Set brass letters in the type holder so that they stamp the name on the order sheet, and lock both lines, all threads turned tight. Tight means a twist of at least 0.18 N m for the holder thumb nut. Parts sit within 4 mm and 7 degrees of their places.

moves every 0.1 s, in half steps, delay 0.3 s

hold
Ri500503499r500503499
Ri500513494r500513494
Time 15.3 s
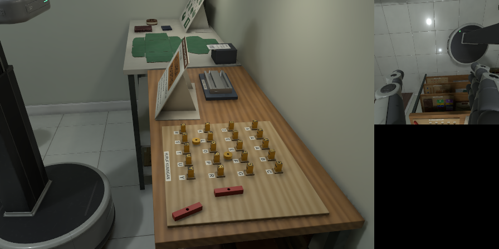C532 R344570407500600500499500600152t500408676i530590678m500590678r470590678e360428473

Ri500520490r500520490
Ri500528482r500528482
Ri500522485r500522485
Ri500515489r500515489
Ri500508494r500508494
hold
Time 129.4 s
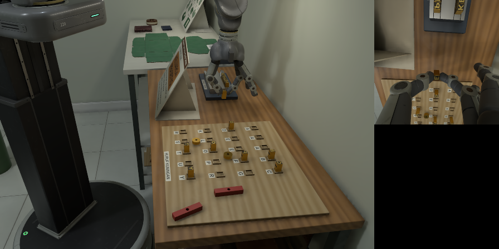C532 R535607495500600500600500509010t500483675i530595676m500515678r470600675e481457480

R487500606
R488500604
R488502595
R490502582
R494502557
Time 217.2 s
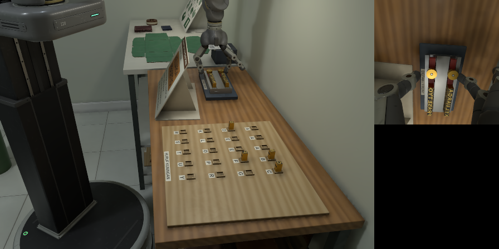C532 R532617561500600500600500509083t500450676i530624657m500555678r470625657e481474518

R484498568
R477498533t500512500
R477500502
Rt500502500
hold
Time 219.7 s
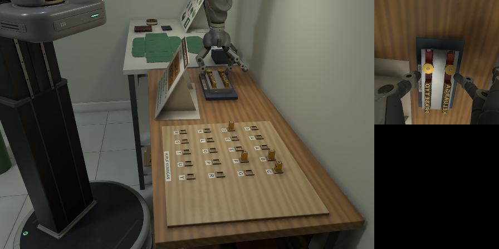C532 R536617559500600500600500508077t500450676i530624657m500550678r470625657e483475516

R445498524t500512500
R456502458t500506500
R494496423t500502500
R538500434
R558502478m500486499
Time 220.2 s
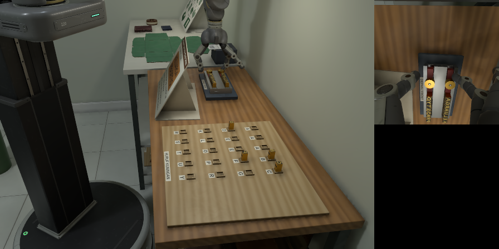C532 R530617569500600500600500509077t500449676i530624657m500549678r470625657e481478522

R545500540m500495500
R507502575m500499500
R480496571
R475494537t500512500e488486514
R478496504t500506500
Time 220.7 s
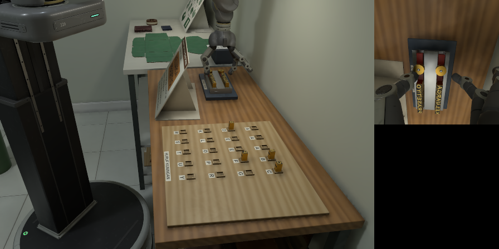C532 R539617563498600499600502509084t500441676i530624657m500548678r470625657e484480517

R492492494t500502500
hold
R502500501
hold
R499498497
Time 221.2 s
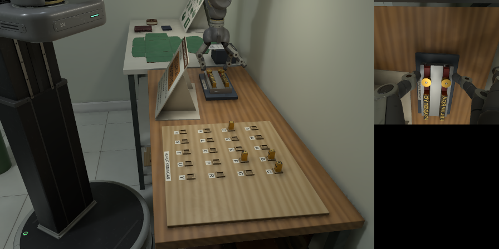C532 R534616570500600500600500508075t500450676i530624657m500548678r470625657e482479521

R498498499t500504500m500496500
R499494502t500512500m500488500
R500486500
R501480498500496500500t500512500m500488500
R502480496500492500500t500512500m500488500
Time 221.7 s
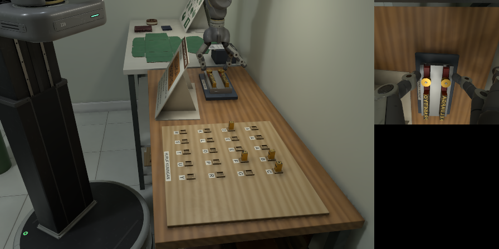C532 R534616570500600500600500508072t500451676i530624657m500546678r470625657e482479521

R506486496500488500500t500512500m500489500
R509490496500482500500t500503499i500499501m500496499r500499502
R511492492500476500500t500502500i500501500m500498500r500500501
R512496490500474500500t500501500m500498500
R512498490500472500500t500505499i500497503m500493499r500497503
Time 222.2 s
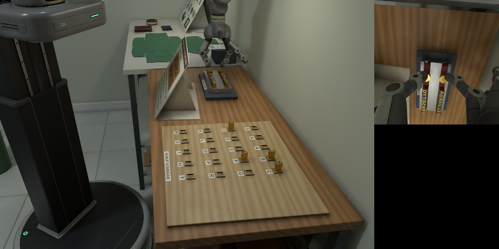C532 R535611570500600500599500515037t500468676i530624657m500528678r470625657e481476520

R511500492500472500500t500501500i500499501m500499500r500499500
R511500492500472500500t500503499i500498502m500496499r500500499
R512502490500474500500t500501501i500501499m500502501r500502498
R511502492500476500500t500502500i500499500m500497500
R510502494500478500500t500504499i500497502m500493498r500502499
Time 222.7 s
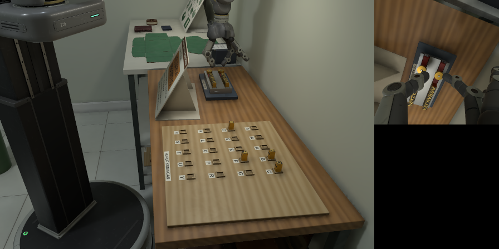C532 R538611568500600500592500540031t500470675i530623658m500525677r470622660e483477516

R507502495500482500500t500501500i500503497m500501500r500505496
R504506496500488500500i500503497
R501516498t500499501i500503497
R500526500i500503497m500503501
R500526500i500503497
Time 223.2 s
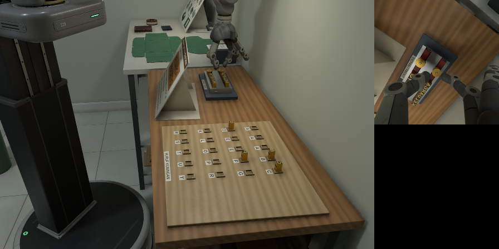C532 R541611566500600500581500558026t500473675i530619662m500522677r470622659e485479514

R500518500
R498510499i500504496
hold
R501500498
hold
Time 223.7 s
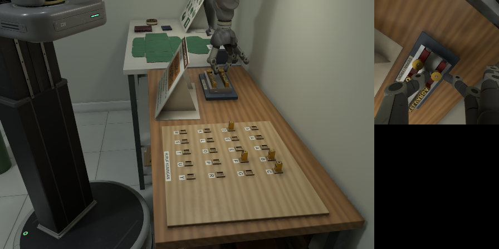C532 R541617566500600500581500559031t500472676i530616664m500526678r470625657e486483514

Ri500506495
hold
Rt500505500i500509492m500495500
hold
R500498500500502500500t500505500m500495500
Rt500505500m500495500
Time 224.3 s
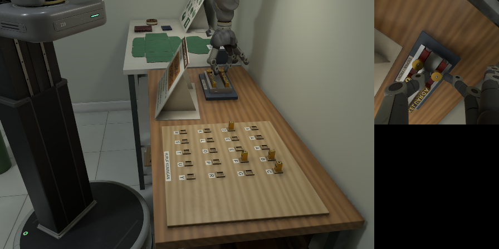C532 R541617565500600500581500559031t500472676i530618663m500526678r470625657e486484514

R500500500500502500500t500501500m500495500
Rt500504499i500504496m500494498
R500500500500522500500t500513495i500501499m500482492r500496503
R500500500500558500500t500521491i500497502m500470485r500493506
R500500500500582500500t500523490i500494505m500467484r500493506
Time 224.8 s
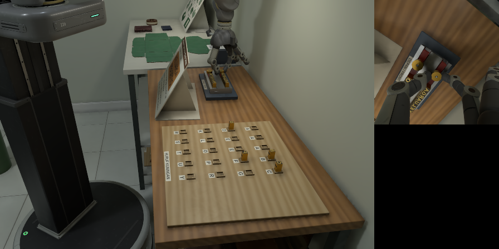C532 R541617565500600500581500558021t500476676i530620661m500521679r470625657e486484514

R499498502500590500500t500523490i500494505m500467484r500492506
R500498500500590500500i500496503r500492506
R500498500500590500500i500496502r500492506
R500498500500574500500i500497502r500492505
R500498500500544500500i500497502r500492505
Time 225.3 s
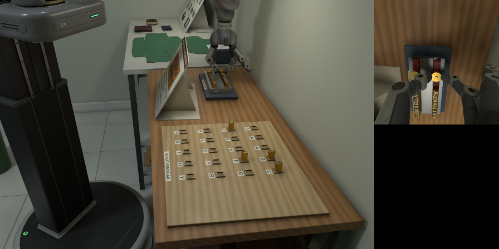C532 R541617566500600500600500499018t500478675i530612667m500519677r470616664e484483518

R501498498500520500500i500494503r500492505
R499498497500508500500i500496503r500492505
hold
Ri500497502r500497502
Ri500502499r500499500
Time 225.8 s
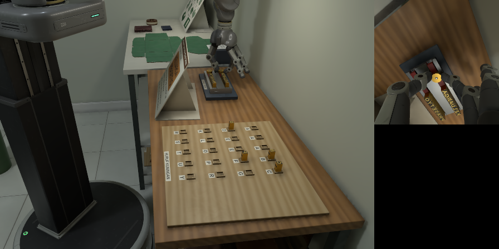C532 R541617566500600500589500454018t500478675i530605672m500519678r470604672e482482522

R498498499500500500500
hold
Rr500498501
hold
Rt500513495i500501499m500479491r500498501
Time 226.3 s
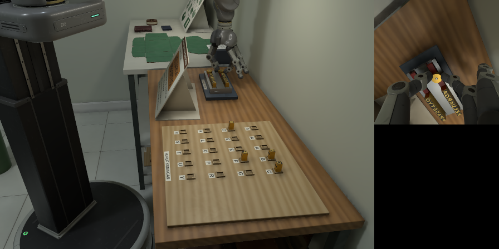C532 R541617566500600500588500453017t500479675i530605672m500519678r470599675e482482523

R496498494500496500500t500502499i500499500m500496499r500501499
Rt500499500m500501500
R496500494497496501500t500498500i500502499m500502500r500502499
R496500494497482501500t500497500m500503500
R498500495500448500500t500497500
R499500497502420501500m500502499
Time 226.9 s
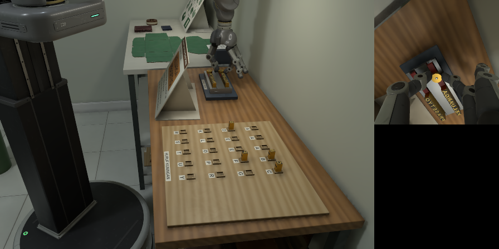C532 R541617566500600500589500454021t500477676i530600675m500521678r470599675e482482523

R501500498500406500500i500504498r500503498
R500500500500404500500i500508494m500501500r500514492
R500500500500414500500i500507495r500516490
R500500500500430500500t500499500i500514490r500515490
R498500499500454500500r500510492
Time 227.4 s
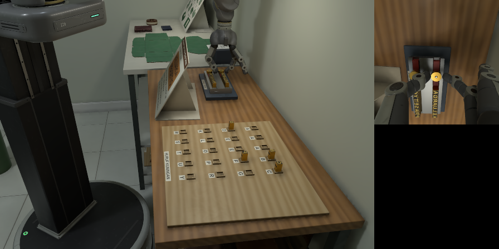C532 R541617565500600500599500515028t500474676i530606672m500524678r470601674e484482519

R498500499500476500500i500510493r500508494
R500500500500490500500i500505496r500506495
Ri500505495r500504496
Ri500506494r500503498
hold
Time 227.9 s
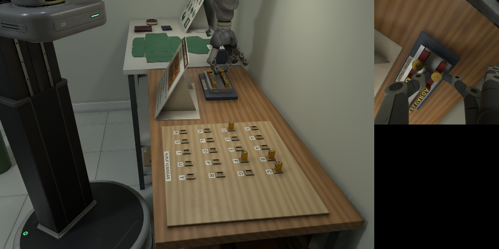C532 R541617566500600500580500559029t500473676i530618663m500525678r470621660e486483515

Rt500505500m500495500
R500500500500502500500
Rm500495500
R498498499500502500500t500499500i500501500m500495500
R500498500500502500500t500503499m500496499
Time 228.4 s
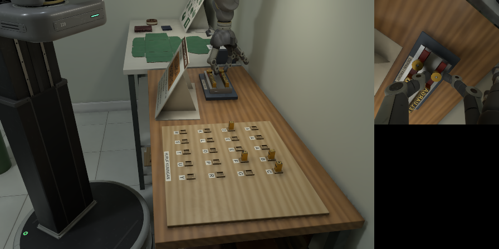C532 R541617566500600500580500559025t500474676i530624657m500523678r470624657e486483515

R500500500500502500500t500511496i500496504m500483493r500495504
R498500499500516500500t500520492i500493506m500472486r500493506
R498500499500550500500t500523490i500492507m500467483r500493506
R500498500500580500500t500523491i500492506r500492506
R500498500500590500500i500492506r500492506
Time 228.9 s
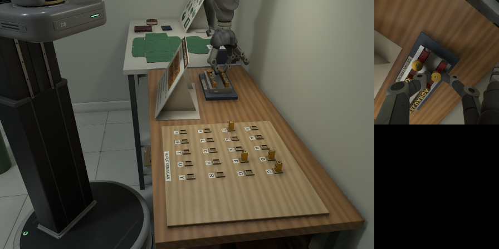C532 R541617566500600500582500557019t500477676i530623658m500519678r470622659e486483515

R501498494500582500500t500522491i500492506r500492506
R501498489500558500500t500520491i500492505m500467483r500492505
R501498489497538501500i500492505r500492505
R499498493497532501500r500492505
R498500495500532500500i500493504r500492505
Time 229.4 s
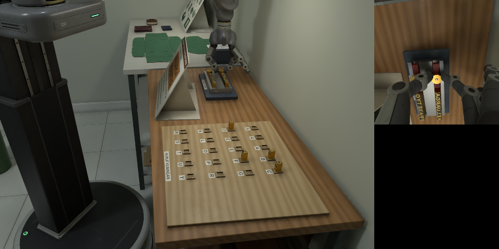C532 R541617567500600501600500491017t500479675i530612667m500520678r470611668e483482520

R499498493500530500500
R499498493500526500500i500494503
R498498499500492500500
R497498496i500497501
Ri500496501
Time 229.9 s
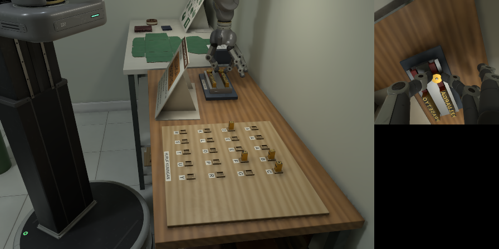C532 R541617567500600500593500463017t500479675i530601674m500519678r470600675e482482523

hold
hold
R496498489t500512496m500479492
R496498487499496502500t500502499i500501500m500496499
R496498487499494502500t500499500m500501500
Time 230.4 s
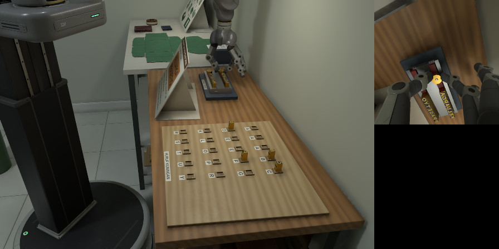C532 R541617567500600501595500467016t500480675i530595676m500519677r470599675e482482522

R497498487497490501500t500498500i500501500m500502500
R498500490498464499500t500497499m500502499
R500500496500436500500
R501500498500422500500
R500500500500418500500
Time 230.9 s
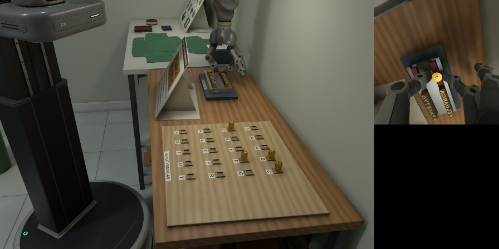C532 R541617566500600500597500474023t500477675i530597675m500522678r470599675e482481522

R500498500500422500500
R500498500500432500500
R500500500500454500500
R498500499500474500500t500500501i500507497m500501500r500506497
Rt500499501i500516491r500514491
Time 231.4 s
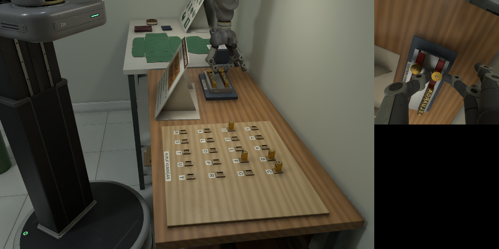C532 R541617565500600500589500545025t500475674i530597675m500523677r470599675e485482517

R500500500500498500500t500498501i500517490r500514491
Ri500516489m500501501r500513491
Ri500514489r500513490
Ri500510492r500511491
Ri500507494
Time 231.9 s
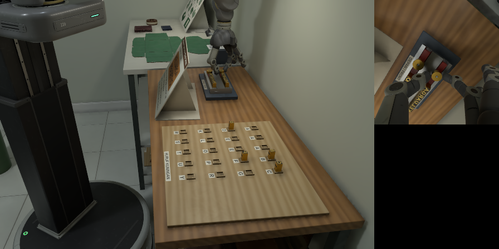C532 R541617565500600500580500560027t500474675i530611667m500524677r470611667e485483515

Rt500504501i500504497m500494500r500504496
R499500502500502500500r500502498
Rm500494500
R500500500500502500500t500505500m500499500
Rt500508497i500498502m500487495r500498502
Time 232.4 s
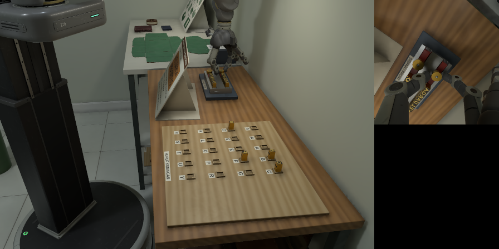C532 R541617565500600500580500560025t500475676i530625657m500523678r470624658e486483515

R500500500500502500500t500516493i500495505m500475488r500494505
R500500500500522500500t500522490i500491508m500465482r500493506
R500498500500558500500i500491507m500466483r500492506
R500498500500582500500t500522491i500492506r500492506
R500498500500590500500i500492506r500492506
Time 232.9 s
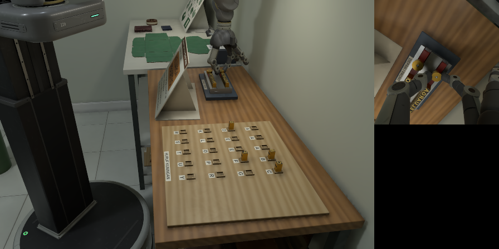C532 R541617566500600500582500557018t500478676i530622659m500519678r470621660e485483516

R501500494500470500500i500492505r500492505
R500500491500430500500t500520491i500492505r500492505
Ri500494504r500492505
R505500487i500493504r500492505
Rr500492505
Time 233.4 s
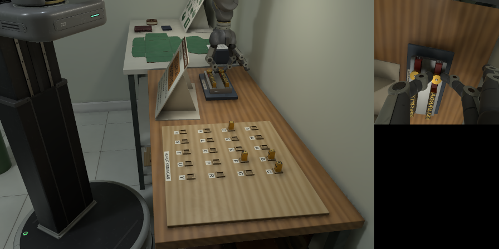C532 R540617567500600501595500530014t500480675i530609669m500518677r470610668e484482519

R505498485t500511496i500498501m500482493r500497501
R505494485t500501500i500504498m500498500r500504498
R505490487t500499500m500501500r500506496
R505486487t500498500m500502500r500505497
R503480490498498499500t500497499m500502499
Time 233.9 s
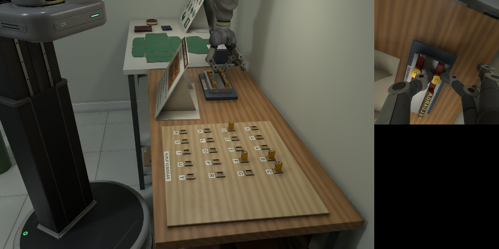C532 R540617567500600501593500538015t500480675i530602673m500518677r470600674e484483518

R498474495498496499500t500496499i500504497m500503499r500505497
R486474497500492500500t500495500i500510493m500505500r500511493
R470482496500482500500i500514489r500513491
R462490492499476502500i500512491r500512491
R458498490499476502500i500509492r500509493
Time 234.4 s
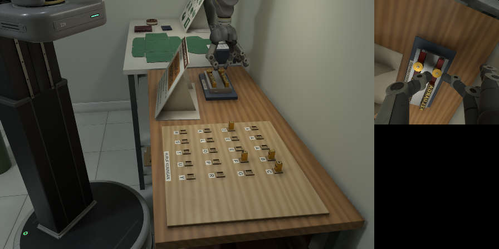C532 R540612565501600500592500539024t500475675i530608670m500522677r470607669e484479517

R462502490498478499500i500506495r500507495
R471504495498484499500
R482512496499490502500
R493522496i500501499
R501528498
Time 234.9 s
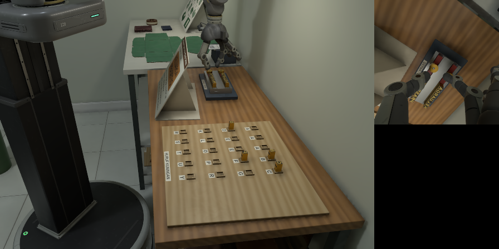C532 R530611563501600499582500557030t500473675i530623658m500525678r470624658e481471515

R500524500
R500514500
R500506500
hold
hold
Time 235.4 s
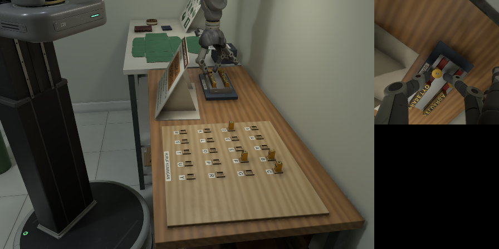C532 R529617563500600499580501560030t500473675i530624657m500525678r470624657e482474515

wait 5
R498500504
R497500505
R497500505
hold
hold
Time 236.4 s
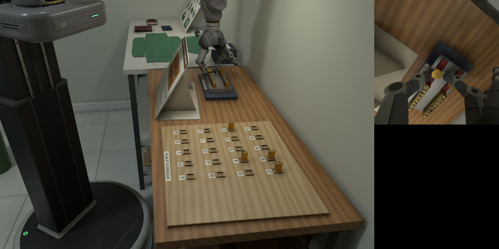C532 R529617563500600499580500560030t500473675i530625657m500525678r470624657e482475516

hold
Rt500504500m500496500
R500500500500502500500
Rm500496500
R500500500500502500500t500504500m500496500
Rt500499500m500496500
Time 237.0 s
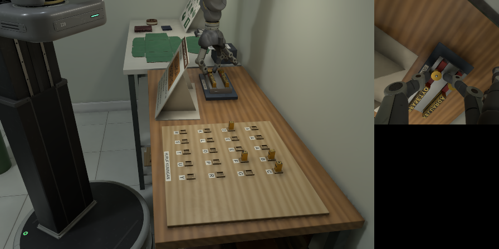C532 R529617564500600499580501559027t500474675i530625657m500524678r470624657e482475516

R500498500500508500500t500503499i500499501m500495498
R500498500500536500500t500510496i500494505m500484493r500497503
R500500500501566498500t500518493i500493506m500474488r500493506
R499500502501578498500t500521491i500492506m500471486r500493506
R499498502500580500500t500522491i500492506m500472487r500492506
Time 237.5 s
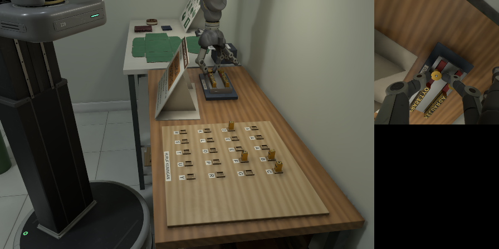C532 R529617564500600499585501553022t500475676i530624657m500521678r470624657e482475517

R500498504500580500500i500492506r500492506
R502498505501576498500i500492505r500492506
R502498505501554498500i500492505r500492505
R504498506501528498500i500492505r500492505
R505498507501512498500i500492505r500494504
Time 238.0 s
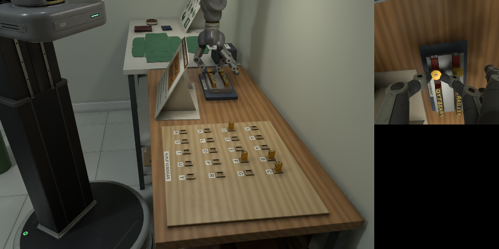C532 R528617563500600499599500483017t500477675i530613666m500517676r470614666e479474522

Ri500492505r500493504
Ri500491504
R503498504500500500500r500497501
Ri500495502r500498501
Rr500497501
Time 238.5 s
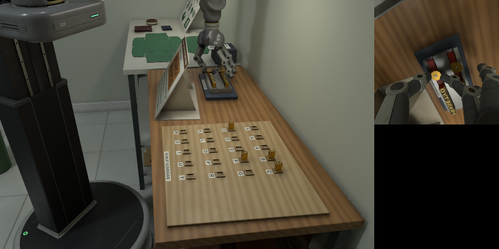C532 R528617563500600499593500464018t500477675i530601674m500517676r470603673e477473525

R500500500
hold
Rt500522491r500496501
hold
R500500500
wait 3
